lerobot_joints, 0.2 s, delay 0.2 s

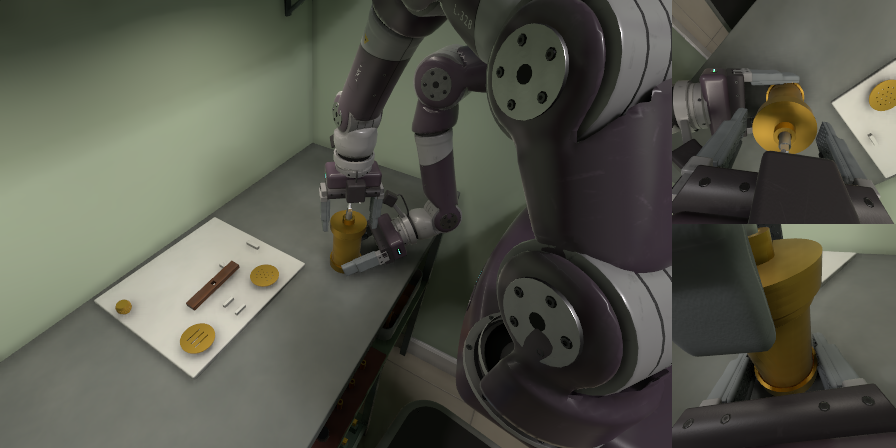R joints -3 65 38 96 -45 -81 166, 422 -12 20, 57 73 -37, 79 -62 -1, 66. L joints -30 33 28 87 0 32 165, 419 -15 116, -1 0 -100, 69 72 -1, 85. Torso joints 789. Base. Camera 111 437 575, 46 -61 -65, -78 -63 4
{"right_j1.pos": -3.5, "right_j2.pos": 64.6, "right_j3.pos": 38.2, "right_j4.pos": 96.5, "right_j5.pos": -44.7, "right_j6.pos": -81.4, "right_j7.pos": 165.9, "right_grip.pos": 71, "left_j1.pos": -29.6, "left_j2.pos": 32.7, "left_j3.pos": 28.5, "left_j4.pos": 87.2, "left_j5.pos": 0.3, "left_j6.pos": 32.1, "left_j7.pos": 165.4, "left_grip.pos": 90, "t1.pos": 789.3, "forward.pos": 0.0, "left.pos": 0.0, "turn_left.pos": 0.0}

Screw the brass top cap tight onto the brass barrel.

{"right_j1.pos": -3.4, "right_j2.pos": 64.6, "right_j3.pos": 38.1, "right_j4.pos": 96.5, "right_j5.pos": -44.9, "right_j6.pos": -81.2, "right_j7.pos": 166.2, "right_grip.pos": 60, "left_j1.pos": -29.4, "left_j2.pos": 32.9, "left_j3.pos": 28.3, "left_j4.pos": 86.8, "left_j5.pos": 0.0, "left_j6.pos": 32.6, "left_j7.pos": 146.9, "left_grip.pos": 65, "t1.pos": 789.3, "forward.pos": 0.1, "left.pos": 0.0, "turn_left.pos": 0.0}
